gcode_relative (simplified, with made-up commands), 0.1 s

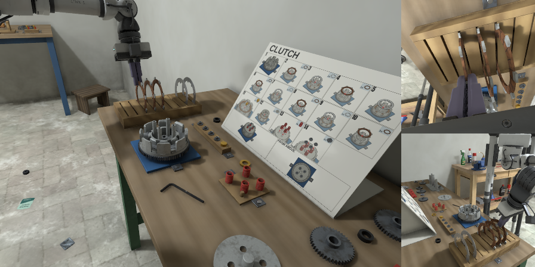R 758 -26 117, -26 -28 -93, 74 -68 0, 2. Base. Camera 71 -459 392, 83 25 -51, 31 -95 5

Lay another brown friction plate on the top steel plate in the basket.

G91 G1 X0.0 Y0.0 Z2.6 A0.0 B0.0 C0.0 S0.0
